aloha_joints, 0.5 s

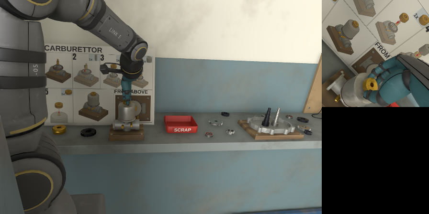R joints 64 -1 34 115 31 38 -53, 447 -148 132, -1 0 -100, 100 5 -2, 18, tips 11 24 104, 21 55 106, 4 53 105. Torso joints 485. Base. Camera -227 -163 376, 92 -14 -36, -13 -99 6
[1.116, -0.009, 0.591, 2.003, 0.544, 0.668, -0.922, 0.22, 0.011, 0.024, 0.104, 0.021, 0.055, 0.106, 0.004, 0.053, 0.105, 0.485, 0.000, 0.000, 0.000]

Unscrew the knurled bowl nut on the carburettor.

[1.043, 0.477, 0.596, 1.456, 0.383, 1.410, -1.823, 0.04, 0.017, 0.049, 0.094, 0.018, 0.038, 0.100, 0.005, 0.044, 0.101, 0.485, 0.000, 0.000, 0.000]
